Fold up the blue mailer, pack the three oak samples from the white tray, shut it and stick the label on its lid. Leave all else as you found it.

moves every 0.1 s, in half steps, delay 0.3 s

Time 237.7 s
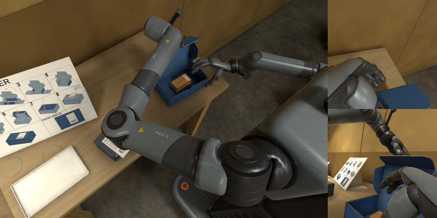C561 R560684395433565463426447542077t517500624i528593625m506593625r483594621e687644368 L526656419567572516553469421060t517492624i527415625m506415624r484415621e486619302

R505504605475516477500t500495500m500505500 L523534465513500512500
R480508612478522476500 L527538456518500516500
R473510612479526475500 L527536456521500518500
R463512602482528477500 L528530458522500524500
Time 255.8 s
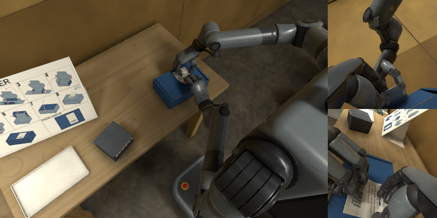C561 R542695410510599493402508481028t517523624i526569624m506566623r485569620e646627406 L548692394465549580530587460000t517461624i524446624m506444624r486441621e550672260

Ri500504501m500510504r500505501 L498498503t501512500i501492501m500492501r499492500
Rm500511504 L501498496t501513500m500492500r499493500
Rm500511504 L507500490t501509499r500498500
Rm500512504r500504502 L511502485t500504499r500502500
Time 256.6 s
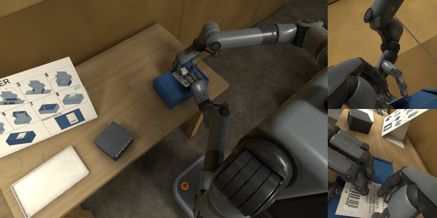C561 R542695410509599493402508481030t517523623i526570625m506568623r485570621e646627406 L548691393465548580530587461032t517481623i525432625m506432625r485431621e550672259

Rm500513504 Lt501496500
Ri500502500m500514504 Lt501496500
hold
Ri500501500 Lt501497500
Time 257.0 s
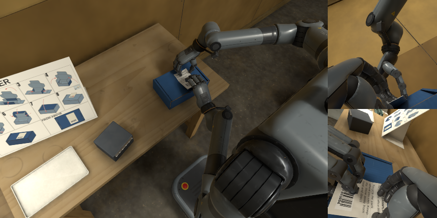C561 R542694409509599493402508481031t517523623i526572625m506569624r485571621e646627406 L550691390465548580530587461030t516479623i525432625m506432625r485431621e551672256

Rm500515504 L503502500
Ri500499500m500515505r500504500
L506502495
L508502489
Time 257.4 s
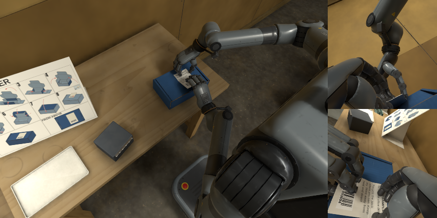C561 R542694409509599493402508481032t517523623i526573625m506569624r485571621e646627406 L551691390465548580530587461027t517475623i525432625m506432625r485431621e551672256

Ri500499500m500516505r500502501
Ri500499500
Rm500517505r500501501
L498504503t499501500
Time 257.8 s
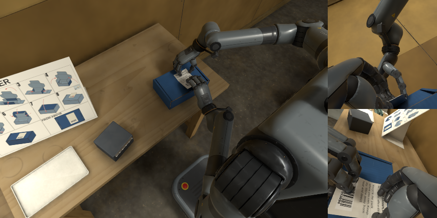C561 R542695409509599493402508481031t517523623i526572625m506569624r485573621e646627406 L551691389465548580530587461026t517475624i525432625m506432625r485431621e551671255

Rr500499500
Rm500517505r500498500 L494502501498500499500
L483498485497504498500
Rr500497499 L465496470494510495500e475490452
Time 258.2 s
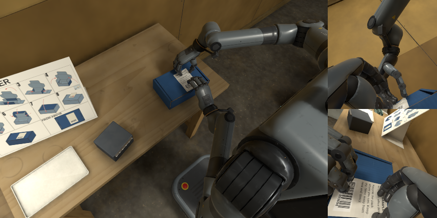C561 R542694410509599494402508481031t517523623i526571625m506570624r485574622e646627406 L552691388465549580530587460026t517474623i525432625m506432625r485431621e552671254

Re493500502 L438494462488516493500e459482438
L419490466486520492500e445476440
Rm500517505 L412492475489520492500e429474455
L412498488492516494500
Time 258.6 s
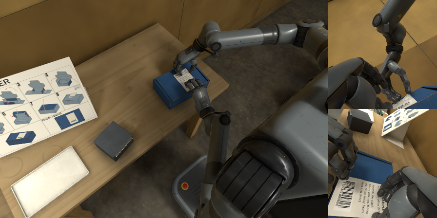C561 R542694410509599493402508481031t517523623i526571625m506570624r485571621e646627406 L548691383470552580530584456026t517475623i525432625m506432625r485431621e549670249

L424510506495510496500
R508524496 L441524516
R520522480m500518506 L464536516498500499500
R532518459 L485538511
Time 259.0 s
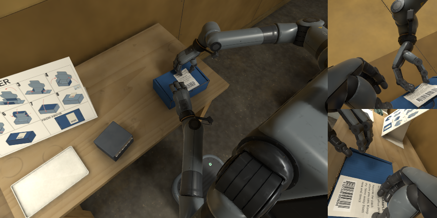C561 R542694410509599493402508482031t517523623i526571625m506570624r485571621e646626407 L530689378483559579528579446026t517475623i525432625m506432625r485431621e535665239

R543518445 L496524505e525510506
R546522440m500512503
R546524444m500507502 Lt499508502
R544524453m500502501 L498510503t499510503
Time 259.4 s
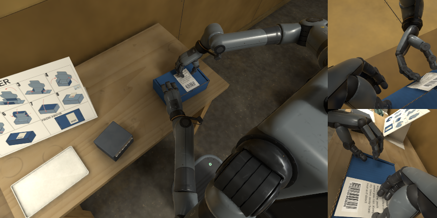C561 R545694405509599494402508482035t517523623i526571625m506578627r485571621e650625406 L524695380484560579528579445020t517469622i525432625m506432625r485431621e533665242

R548526465m500497501 Lt499512503
R545526486m500493501 Lt498514503
R528522516m500489500 Lt498515502
R509522541m500486500 Lt497517502
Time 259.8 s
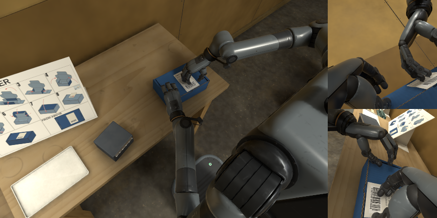C561 R553693395508600494402506482040t517523623i526571625m506587628r485571621e658624404 L524696380484560579528579445018t518467622i525432625m506432625r485431621e534666242

R490522562m500483499 Lt497518502
R475520566m500486497 Lt497519502
R466516564m500493498 L499512502t497520502
R460512558m500500499 Lt497521502
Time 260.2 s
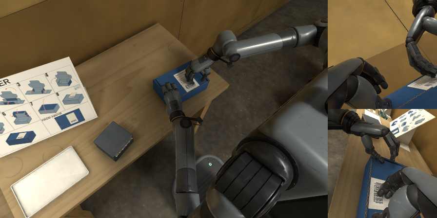C561 R556694399508599493402507481034t517523623i526571625m506576627r485571621e661623404 L524695380484559579528579446019t518468623i525432625m506432625r485431621e534666242

R456512537m500503501r500502501 Lt497522502
R456512513m500505501
R458510487m500507502r500504502 Lt497523501
R463512466i500505501m500508502r500505502 Lt497524501
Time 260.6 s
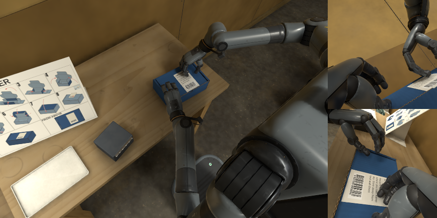C561 R548695410511599492402509481027t517523623i525568624m506564623r485569620e652624406 L524695380484559579528579446021t517469623i525432625m506432625r485431621e534666242

R487512451i500506501m500508503r500506502e494506498 Lt497525501
R512512442m500508503 Lt497525501
R532512439i500504501m500508503r500505501 Lt497526501
R542514439i500499500
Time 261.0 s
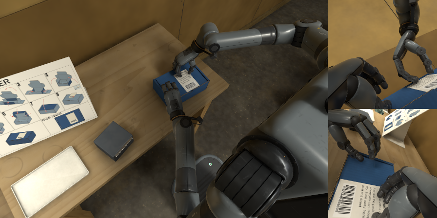C561 R540695407511599493402509482028t517523623i525569624m506566623r485568620e645627406 L524695380484559579528579446022t517471623i525432625m506432625r485431621e534666242

R548514441 Lt497527501
R546508447m500504502 L500510497
R536482472i500499500r500500501 L498488493t496528501
R529458501t500496501i500504500m500508502r500503500 L495466484t496531500i500496500m500496500r500497500
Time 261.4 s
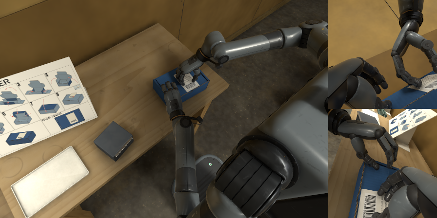C561 R546695394510599493402509482033t517523623i526572625m506572624r485574621e651627405 L524695380484559579528579446023t517471623i525432625m506432625r485431621e534666242

R538448525t500490501i501509500m500509500r499507499 L485456462t497532497i501490500m500491500r499491500
R559454541t500488501i501511500m500508499r499509499 L478456442t499528495i501486500m500486500r499487500
R576460548t500491500m500504498 L476458428i501489500r499489500
R581464552 L472460423t501497500e497448426
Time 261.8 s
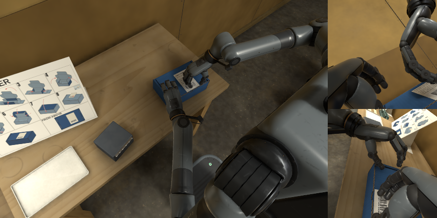C561 R554689391511599492402510481039t517521624i526574625m506578626r485576622e658624404 L522690378484560578528579445048t515495624i526430625m506429625r485429621e530664240

R582466554 L469462423t502483503e508446424
R580468556i500501500 L472466430t502480503e514448433
R578468557 L485480459t501485502e513470462
R571470552 Lt500491501e507492488
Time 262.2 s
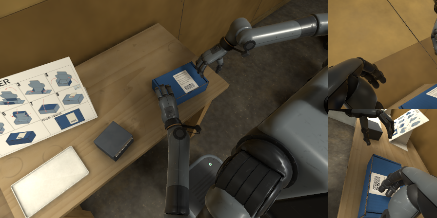C561 R570681401511599492402510481057t517510624i527583625m506584624r484583621e671609402 L517681362484560578528579445076t515510621i527417625m506417625r484417621e525654226

R542482531 L499500502
R515496511 Lt500498500
hold
hold
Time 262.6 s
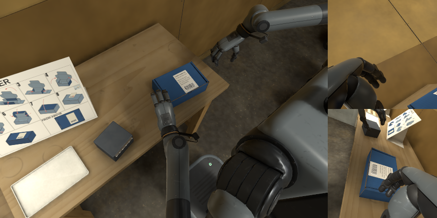C561 R585674412511599492402510482058t517510624i527583625m506584624r484583621e681594396 L514677355484560578528579445058t517491624i527417625m506417625r484417621e526646217

R500500500
hold
hold
hold
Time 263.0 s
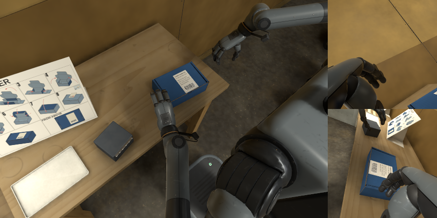C561 R586674412512599492402510482058t517510624i527583625m506584624r484583621e682592396 L513677355484560578528579445057t517490624i527417625m506417625r484417621e526646217

hold
hold
hold
R500500500
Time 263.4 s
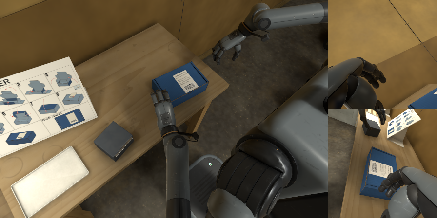C561 R586674413512599492402510482058t517510624i527583625m506584624r484583621e682592396 L514677355484560578528579445057t517490624i527417625m506417625r484417621e527647217

hold
hold
hold
hold
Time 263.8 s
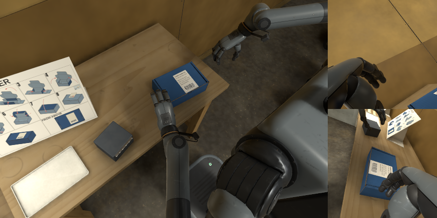C561 R586674413512599492402510481058t517510624i527583625m506584624r484583621e682592396 L514677355484560578528579445057t517490624i527417625m506417625r484417621e527647217

hold
hold
hold
hold
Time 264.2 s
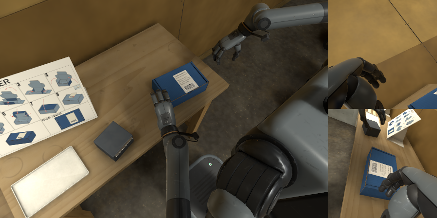C561 R586674413512599492402510482058t517510624i527583625m506584624r484583621e682592396 L514677355484560578528579445057t517490624i527417625m506417625r484417621e527647217

done
